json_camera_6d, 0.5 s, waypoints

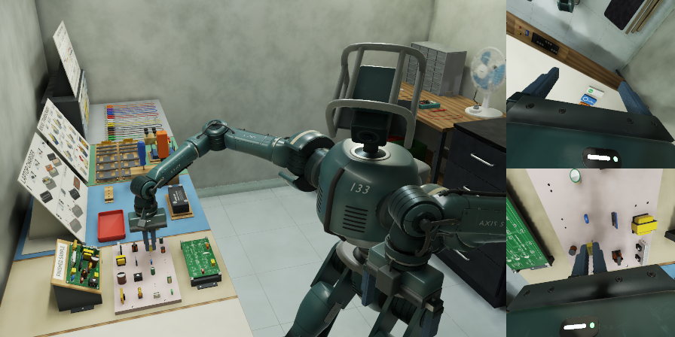R -323 245 1426, 0 90 43, -96 12 -26, 9. L 236 251 755, 0 90 43, 56 36 -75, 110. Base. Camera 865, 0 -90 -43
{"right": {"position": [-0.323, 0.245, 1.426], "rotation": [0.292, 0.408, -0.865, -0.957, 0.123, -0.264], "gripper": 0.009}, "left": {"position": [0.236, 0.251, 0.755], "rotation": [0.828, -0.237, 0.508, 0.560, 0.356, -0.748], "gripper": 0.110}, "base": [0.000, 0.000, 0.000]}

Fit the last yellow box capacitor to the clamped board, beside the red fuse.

{"right": {"position": [-0.217, 0.246, 1.355], "rotation": [0.292, 0.409, -0.865, -0.956, 0.123, -0.265], "gripper": 0.000}, "left": {"position": [0.236, 0.251, 0.755], "rotation": [0.828, -0.237, 0.508, 0.560, 0.356, -0.748], "gripper": 0.110}, "base": [0.000, 0.000, 0.000]}
